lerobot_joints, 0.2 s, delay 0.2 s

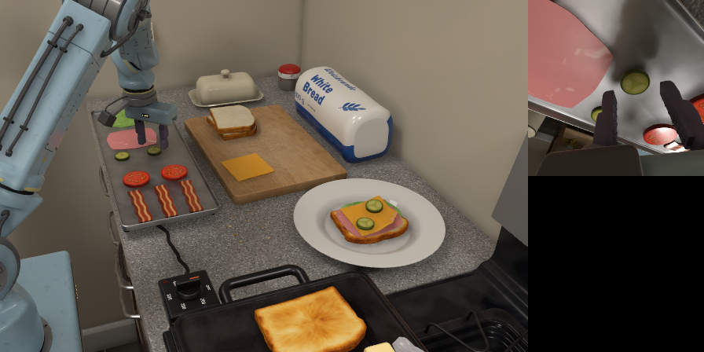R joints -25 40 41 102 -49 59 17, 369 409 48, 0 1 -100, 74 -67 -1, 43. Torso joints 525. Base. Camera 226 -695 626, 30 80 -52, 94 -35 1
{"j1.pos": -24.7, "j2.pos": 39.6, "j3.pos": 41.5, "j4.pos": 101.7, "j5.pos": -48.6, "j6.pos": 59.4, "j7.pos": 16.8, "grip.pos": 60, "t1.pos": 525.1, "forward.pos": 0.0, "left.pos": 0.0, "turn_left.pos": 0.0}

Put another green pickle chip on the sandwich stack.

{"j1.pos": -25.3, "j2.pos": 40.6, "j3.pos": 40.7, "j4.pos": 102.0, "j5.pos": -49.0, "j6.pos": 57.8, "j7.pos": 18.0, "grip.pos": 60, "t1.pos": 525.0, "forward.pos": 0.0, "left.pos": -0.2, "turn_left.pos": 0.0}
